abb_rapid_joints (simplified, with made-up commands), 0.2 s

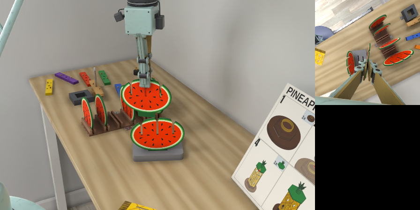R joints 44 45 98 0 37 -96, 613 -563 218, 0 0 -100, 79 -62 0, 4. Torso joints 244. Base. Camera -503 -76 737, 81 -38 -45, -44 -90 -2
MoveAbsJ [44.1,44.6,97.9,0.3,37.3,-96.2], v10, fine, tool0;
g_MoveTo 3.9;
Set_torso [243.6];
Set_base [0.0,0.0,0.0];

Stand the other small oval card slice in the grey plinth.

MoveAbsJ [45.6,44.8,99.9,-0.1,35.3,-106.0], v200, fine, tool0;
g_MoveTo 0.0;
Set_base [-0.1,0.0,0.0];
